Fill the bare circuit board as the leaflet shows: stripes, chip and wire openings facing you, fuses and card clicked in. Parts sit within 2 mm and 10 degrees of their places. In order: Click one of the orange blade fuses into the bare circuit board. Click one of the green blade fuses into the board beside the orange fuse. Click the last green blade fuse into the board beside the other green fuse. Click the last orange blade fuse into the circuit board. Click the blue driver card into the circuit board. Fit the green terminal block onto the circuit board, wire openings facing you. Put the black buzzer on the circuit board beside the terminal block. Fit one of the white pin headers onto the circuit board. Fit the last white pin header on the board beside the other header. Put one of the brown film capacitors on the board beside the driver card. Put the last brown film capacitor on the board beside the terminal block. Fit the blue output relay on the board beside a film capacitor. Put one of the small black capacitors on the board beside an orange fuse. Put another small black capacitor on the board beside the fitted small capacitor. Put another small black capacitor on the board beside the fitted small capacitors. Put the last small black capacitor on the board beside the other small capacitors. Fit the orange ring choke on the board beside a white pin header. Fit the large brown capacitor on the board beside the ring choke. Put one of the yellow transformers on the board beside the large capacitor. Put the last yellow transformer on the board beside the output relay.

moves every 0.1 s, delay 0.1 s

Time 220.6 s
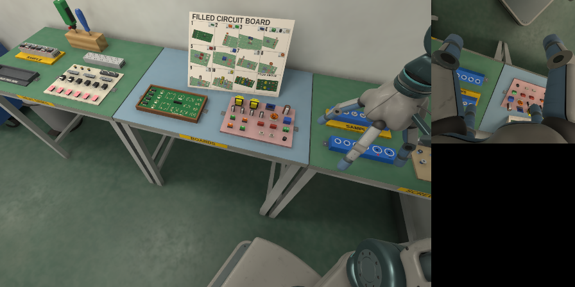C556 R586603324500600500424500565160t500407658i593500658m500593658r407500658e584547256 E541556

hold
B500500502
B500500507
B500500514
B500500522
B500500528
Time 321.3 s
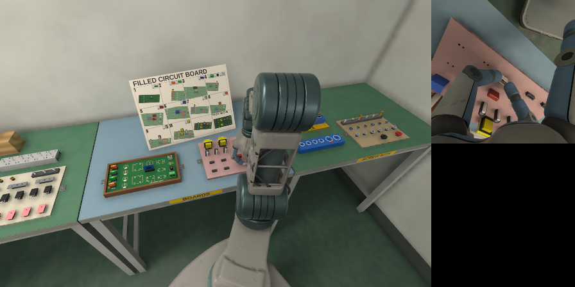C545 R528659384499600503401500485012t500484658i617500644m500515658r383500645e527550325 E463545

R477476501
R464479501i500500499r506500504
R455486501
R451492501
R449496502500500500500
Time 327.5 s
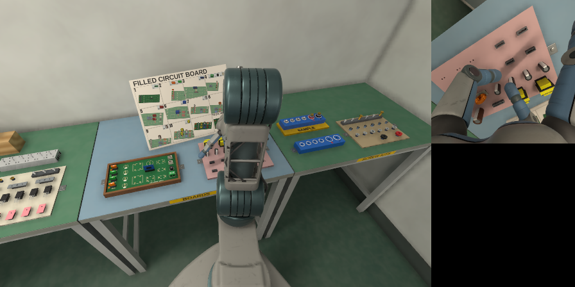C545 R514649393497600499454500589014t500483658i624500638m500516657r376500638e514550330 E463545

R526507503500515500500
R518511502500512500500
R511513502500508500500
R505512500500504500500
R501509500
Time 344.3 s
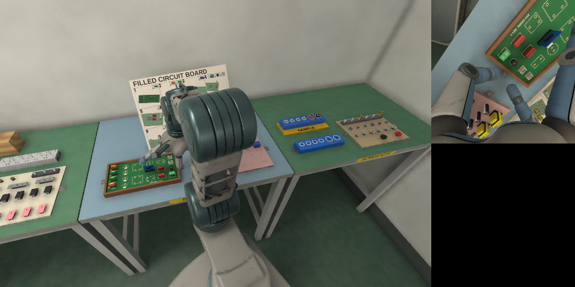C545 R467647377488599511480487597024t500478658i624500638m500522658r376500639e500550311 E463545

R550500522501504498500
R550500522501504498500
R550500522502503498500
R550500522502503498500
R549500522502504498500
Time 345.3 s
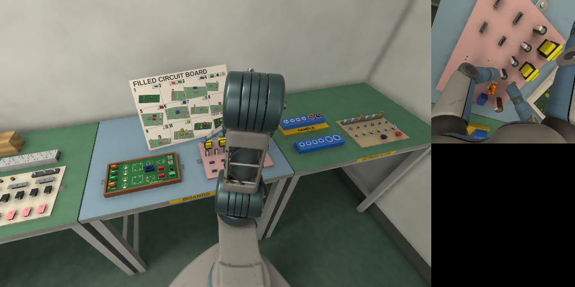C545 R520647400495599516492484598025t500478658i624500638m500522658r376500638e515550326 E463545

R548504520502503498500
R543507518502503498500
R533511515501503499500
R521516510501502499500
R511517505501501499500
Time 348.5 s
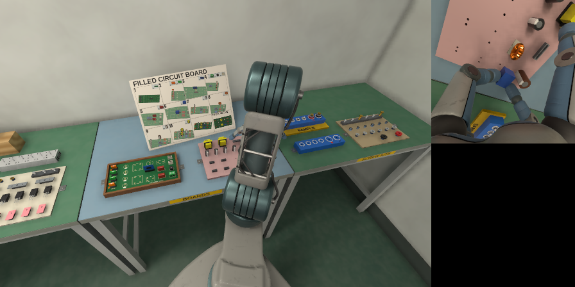C545 R543652410499598519497481598017t500482657i611500648m500518657r389500649e525552338 E463545

R452489480i493500504r504500502
R450495479i493500504
R449498479i493500503r504500502
R449499479r505500503
R449500479
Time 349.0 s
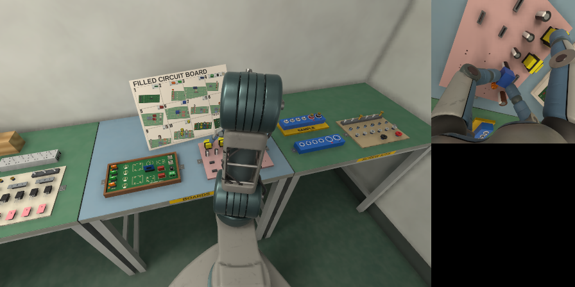C545 R518647400500598519497481598017t500482657i601500654m500518657r395500652e512550323 E463545

R449500479e486501480
R449500479e488502482
R450500479
R450500479
R449500479
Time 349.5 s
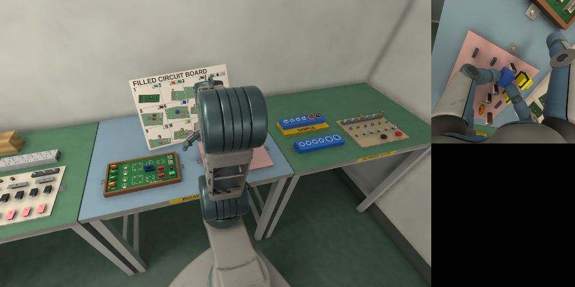C545 R491647389500598519497481598017t500482657i598500655m500518657r400500655e504550313 E463545

R449500479
R449500479
R449500479
R449501479
R449503479
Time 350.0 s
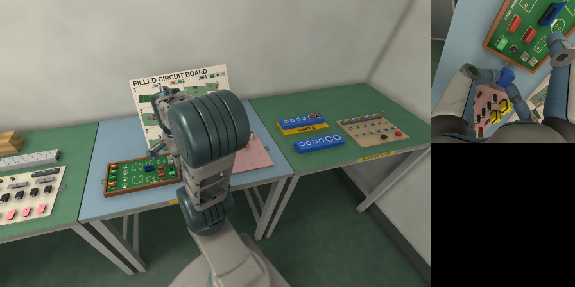C545 R464647377500598519497481598017t500482657i598500655m500518657r400500655e495550309 E463545

R453507480
R457511482
R467515486
R481519492
R492519497
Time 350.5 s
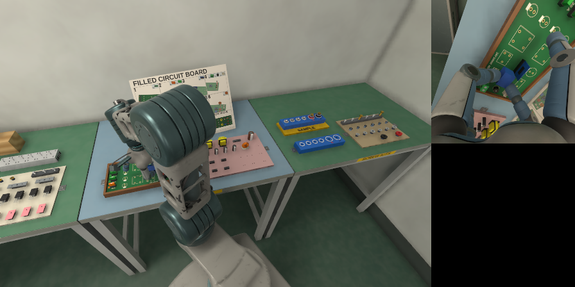C545 R441651367500598519497481598017t500482657i598500655m500518657r400500655e483550310 E463545

R497514499
R499507500
R501502500
hold
hold
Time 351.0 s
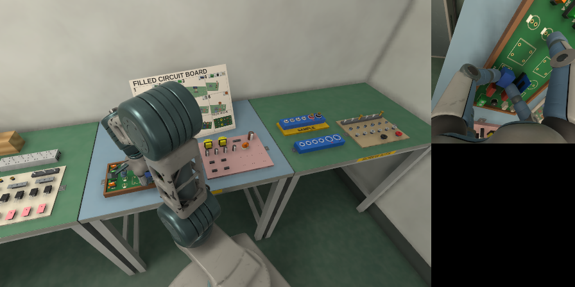C545 R438657367500598519497481598017t500482657i598500655m500518657r400500655e479550313 E463545

hold
R500500500499499500500
R500501500498497500500
R500501501497497500500
R500502501
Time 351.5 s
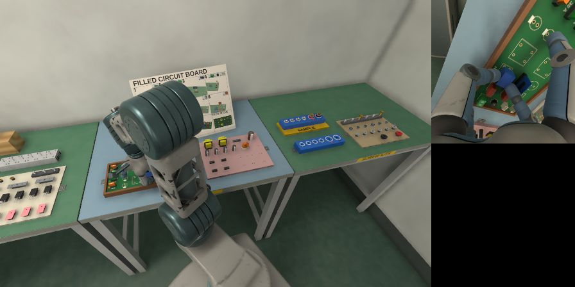C545 R438658366499599517495483598017t500482657i598500655m500518657r400500655e479550314 E463545

R500503500
R500504499
R500503500
hold
R500500500
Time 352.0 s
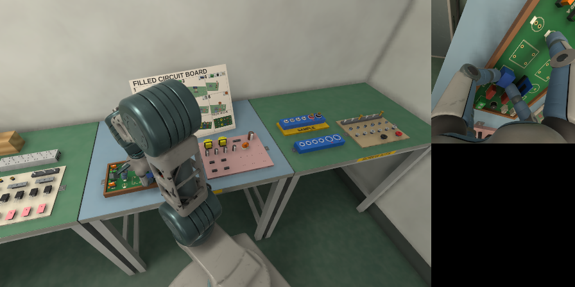C545 R438659367499599516494484599017t500482657i598500655m500518657r400500655e478551315 E463545

hold
hold
Rt500503499m500495498
Rt500501500m500501500
Rt500498500m500502500
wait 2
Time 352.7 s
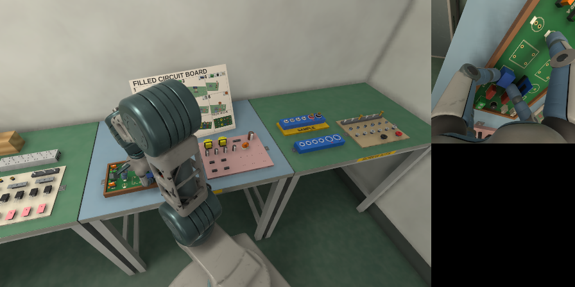C545 R438659367499599516494484599021t500480658i598500655m500520658r400500655e478551315 E463545

Ri502500499r498500499
R500497500i503500498r497500498
R500491500
R502486501500497499500i510500495r490500494
R507483504499494499500t500499500i514500492m500501500r487500492
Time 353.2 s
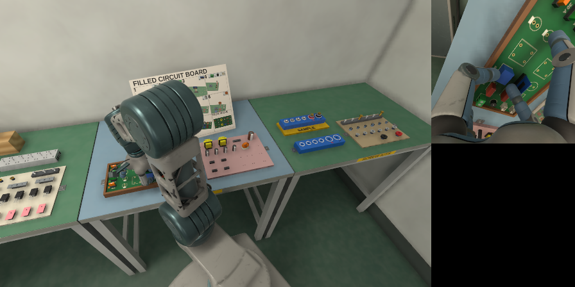C545 R438657367499599516494484599021t500480657i600500654m500520657r397500654e479550314 E463545

R514484509499490499500t500502499i521500486m500497499r481500486
R523487514498486499500t500505498i511500493m500492497r491500493
R528491517497483498500t500501499i511500492m500498499r491500492
R532494519497482498500t500503499i502500499m500495498r498500498
R533496520498482498500t500498502i505500496m500504502r495500496
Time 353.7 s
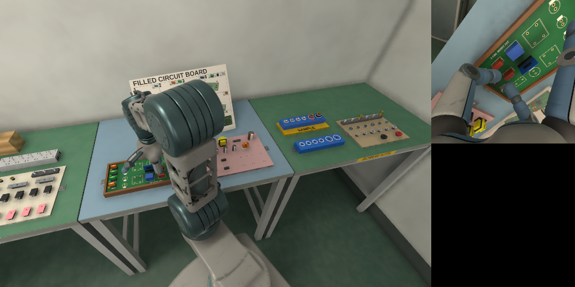C545 R449650373498599512470488595015t500482656i621500641m500516656r380500641e487550314 E463545

R534497521498481499500
R534499520497481498500
R534500520497481498500t500499500
R533500520498482498500
R533500520498482498500
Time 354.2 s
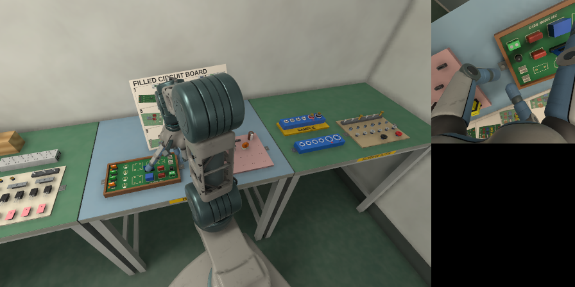C545 R467649383497600507439493579020t500481658i624500638m500519657r376500638e496550321 E463545

R533501521498481498500
R533501521497481498500
R532502519497482498500
R529503517498484499500
R523505514499487499500
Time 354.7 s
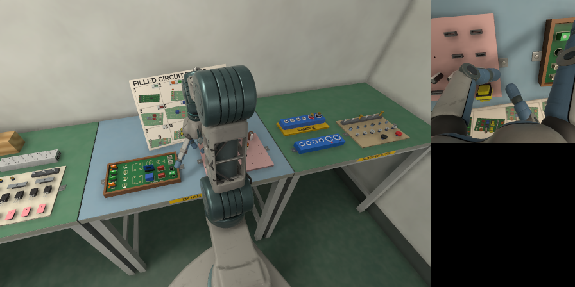C545 R484650394499600501416499554020t500480657i624500638m500519657r376500638e502551331 E463545

R516508510499490499500
R509510506500494499500
R504510502
R501507500
hold
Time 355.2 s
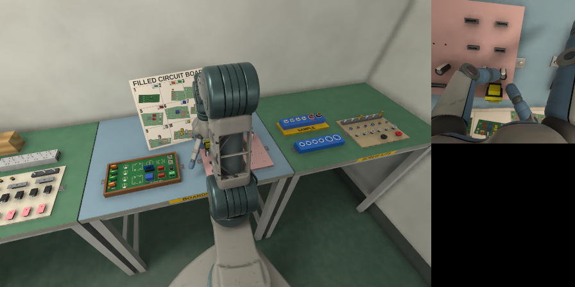C545 R490654397500600500410500543020t500480657i624500638m500519657r376500638e505552337 E463545

hold
hold
R500504500
R500509500
R500511500
R500510500
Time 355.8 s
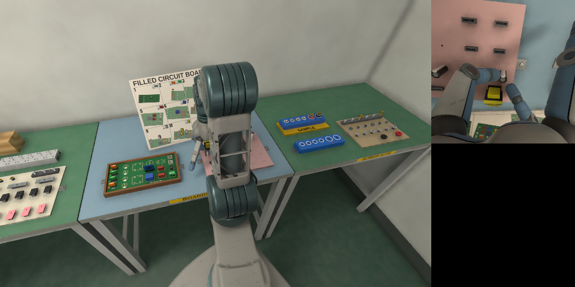C545 R490657398500600500410500543020t500480657i624500638m500519657r376500638e505552338 E463545

R500507500
hold
R500501500
Rt500505500m500495500
hold
Rt500505500m500495500
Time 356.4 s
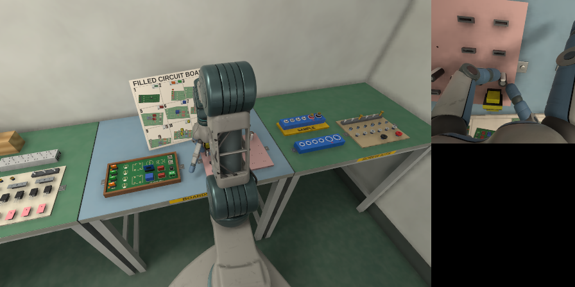C545 R490659398500600500410500543019t500481657i624500638m500519658r376500638e504553340 E463545

Rt500501500m500499500
Rt500503498i499500501m500494497r502500501
Rt500504497i495500504m500493496r505500504
R500499500t500505498i494500506m500492497r507500506
R500495500i493500506m500493497r507500505
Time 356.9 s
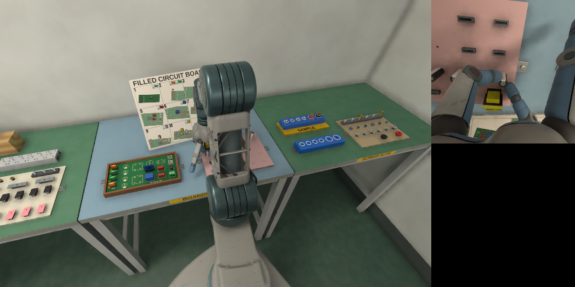C545 R490659398500600500410500543012t500485657i621500641m500516657r379500640e504553340 E463545

R500489499i493500505r507500505
R496482497i496500503r507500505
R490477495i497500503
R479476490i495500504r504500503
R469479485i496500503r505500503
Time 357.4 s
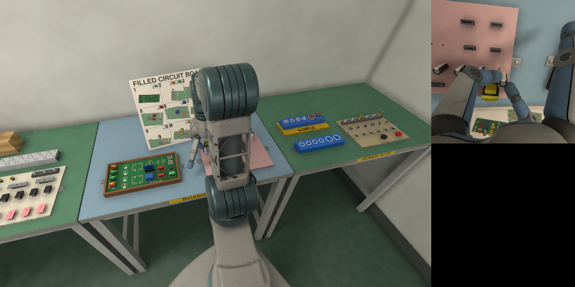C545 R487651396500600501410500543012t500485658i614500647m500516658r388500648e505552335 E463545

R460485480i500500499r504500503
R456491478
R455496477i502500499
R455499478i495500503
R455500477
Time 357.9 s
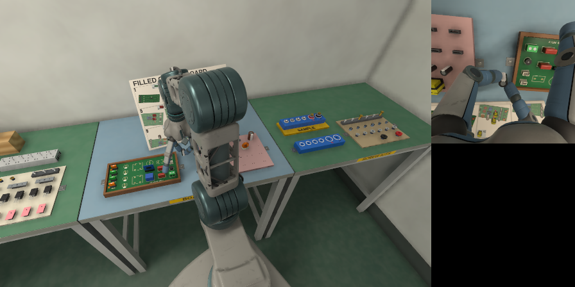C545 R466645385500600501410500543012t500485658i613500647m500516658r392500651e498551327 E463545

R455500477i497500502
R455500477i498500501
R454500478
R455500477
R455501477
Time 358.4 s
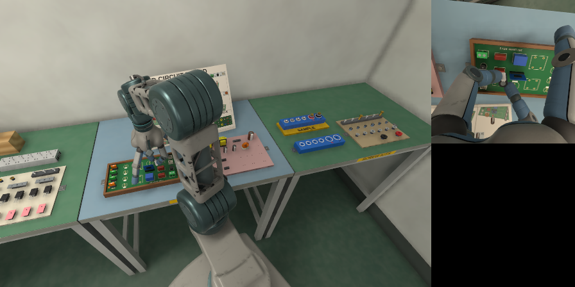C545 R441645373500600500410500543012t500485658i607500651m500516658r393500651e487551324 E463545

R455503477
R456505478
R460509480
R466513483
R478518489
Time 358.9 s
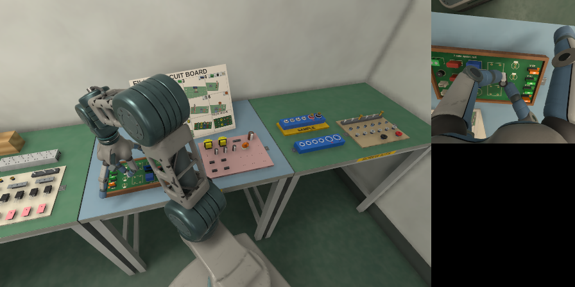C545 R419648361501600500410500543012t500485658i607500651m500516658r393500651e473552323 E463545

R489519494
R497515498
R499510500
hold
hold
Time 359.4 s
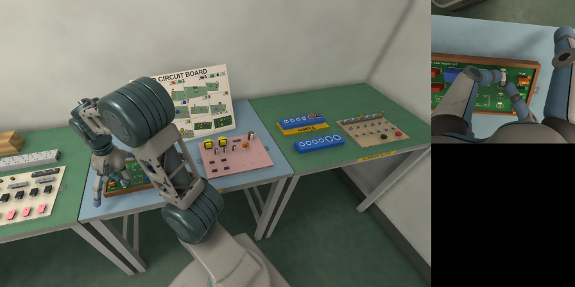C545 R414656359500600500410500543012t500485658i607500651m500516658r393500651e466554324 E463545

hold
R500500500
R500501500500499500500
R501502500500498500500
R501502500
R500503500
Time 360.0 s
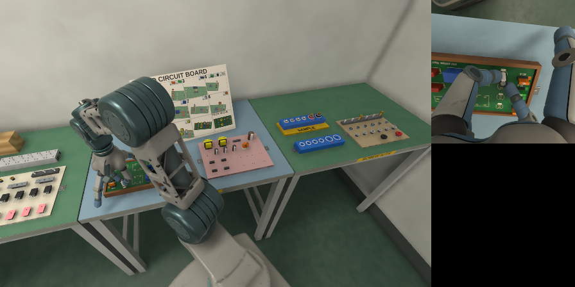C545 R414656359500600500409500542012t500485658i607500651m500516658r393500651e466555324 E463545

R500503499
R500503499
R500502500
hold
hold
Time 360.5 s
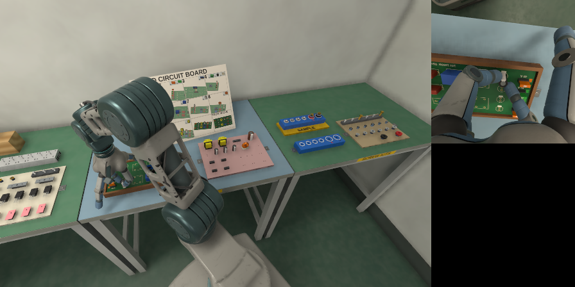C545 R414658359500600500409500542012t500485658i607500651m500516658r393500651e465555325 E463545

hold
Rt500502499m500496498
Rt500501500m500499500
Rt500498500m500502500
Rt500496500m500504500
hold
Ri502500499r498500499
Ri509500494r491500494
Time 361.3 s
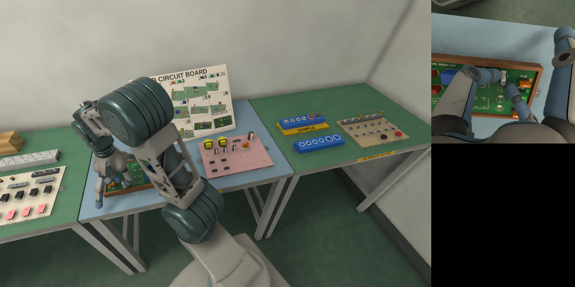C545 R414658359500600500409500542019t500481658i607500651m500519658r393500651e465555325 E463545

Ri512500491r488500491
R500497500i513500491r489500492
R500492500i509500493r491500493
R504486502i506500495r494500495
R511483505500501500500
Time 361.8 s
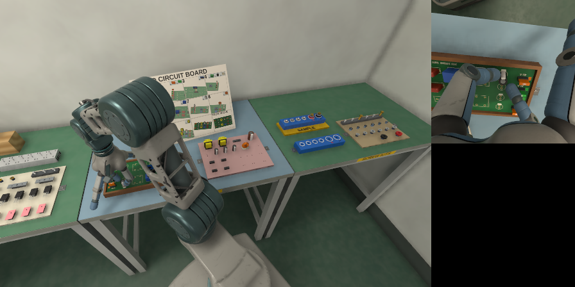C545 R414656359500600500409500542020t500481658i622500640m500520658r379500641e466555324 E463545

R522484511500502500500r498500498
R534488516500502500500i501500499
R543492520500503500500
R547496522499503500500
R548498523499503500500
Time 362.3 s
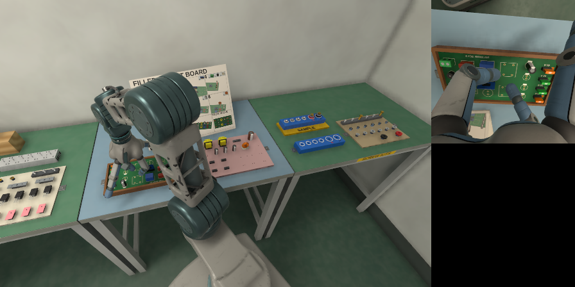C545 R430649367499600501411499545020t500481658i624500639m500520658r376500639e477552323 E463545

R548499523500503499500
R548500523500503499500
R547500523500503499500
R548500523500503500500
R548500523500503500500
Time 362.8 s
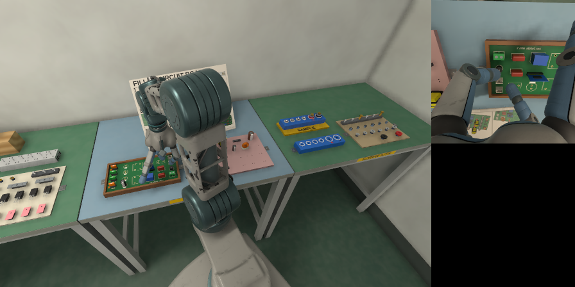C545 R456649379499600500413500550020t500481658i624500638m500520658r376500639e491551325 E463545

R548500523500503499500
R547500523500504499500
R548500523
R548501523500503500500
R546502522500503500500
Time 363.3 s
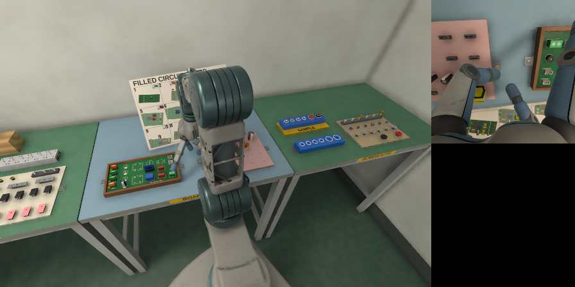C545 R481649391500600500416500554020t500481658i624500638m500520658r376500639e501551330 E463545

R541502520501503499500
R534505516501503499500
R524509511
R514511507
R505509503
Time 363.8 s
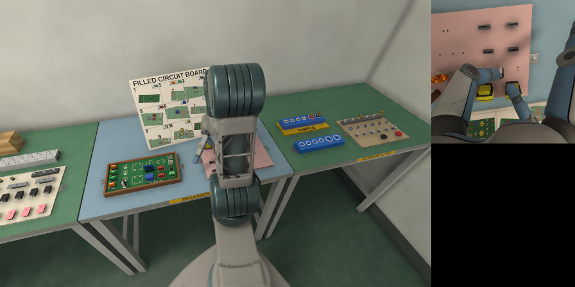C545 R499652400500600500419500558020t500481658i624500638m500520658r376500639e508552337 E463545

R500506500
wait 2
R500500500
hold
R500501500
R500505500
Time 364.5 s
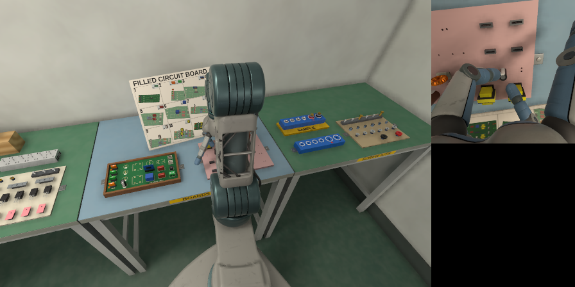C545 R500654400500600500419500558020t500481658i624500638m500520658r376500639e508552338 E463545

R500509499
R500511500
R500510500500501500500
R500507500
hold
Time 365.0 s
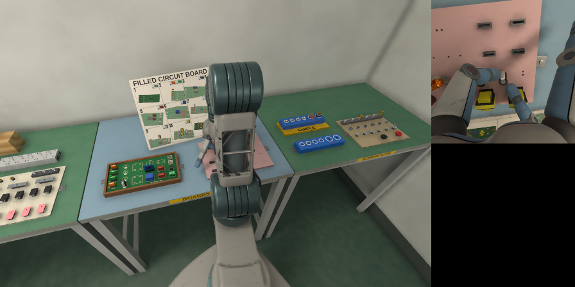C545 R500659400500600500419500558020t500481658i624500638m500520658r376500639e508553341 E463545

R500501500
Rt500506500m500494500
hold
Rt500506500m500494500
Rt500502499m500497499
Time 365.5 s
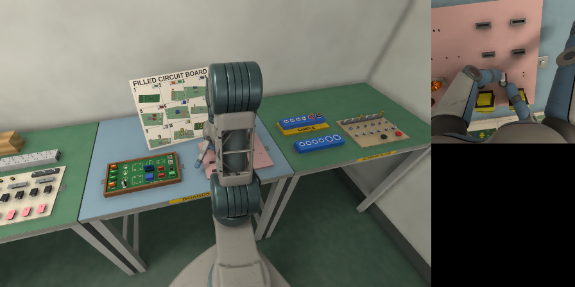C545 R500659400500600500419500559014t500484658i624500638m500517658r376500639e508553341 E463545

Rt500504497i499500501m500492496r501500501
Rt500505497i495500504m500492495r504500504
R500499500t500506498i494500506m500491496r506500505
R500494500t500506498i493500506r506500505
R499488500i493500505r505500504
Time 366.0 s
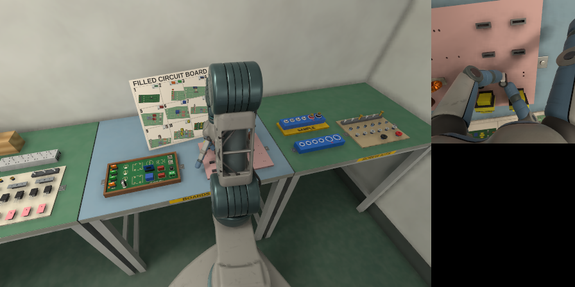C545 R500659400500600500419500559011t500485658i620500642m500516658r379500641e508553341 E463545

R495481498i496500503r506500505
R488476495
R475476490i495500503r504500503
R463479486r500500499
R454486483
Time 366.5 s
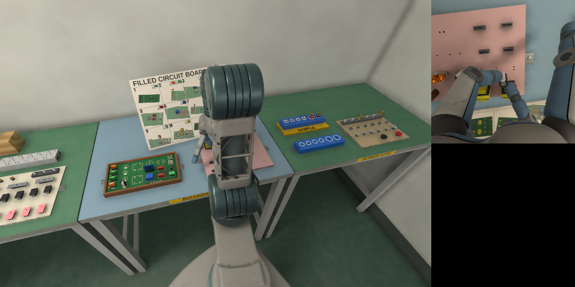C545 R494649398500600501419500559011t500486658i614500647m500516658r387500648e506551334 E463545

R450492481i496500502r501500501
R449497481i497500502r506500504
R448499480
R448500480r502500501
R448500480r502500501
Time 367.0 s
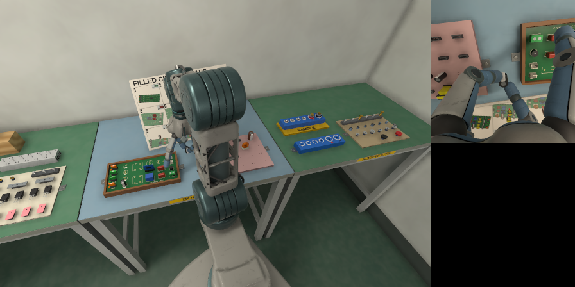C545 R469645388500600500419500559011t500486658i607500651m500516658r391500650e496551328 E463545

R449500481
R449500481
R449500480
R448501480500499501500
R448502481
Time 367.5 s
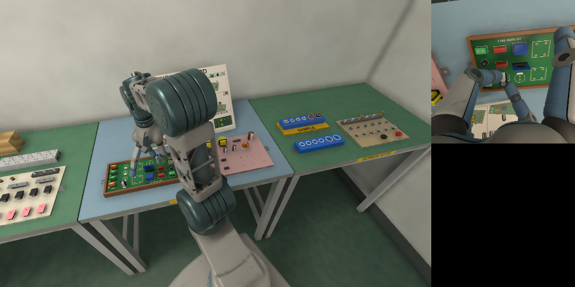C545 R441645378501600500419500559011t500486658i607500651m500516658r393500651e483552326 E463545

R450504481
R454509482
R461513485
R474518491
R486520495
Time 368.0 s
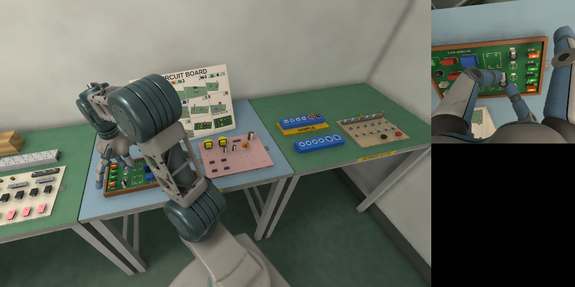C545 R416649368500600500419500558011t500486658i607500651m500516658r393500651e468555327 E463545

R495516498
R499510499
R500504500
hold
hold
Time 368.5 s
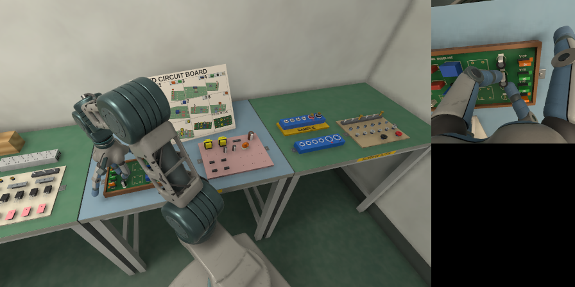C545 R412656366500600500419500558011t500486658i607500651m500516658r393500651e463557328 E463545

R501500500
hold
hold
R500500500
R501501500501499501500
R501503500501499502500
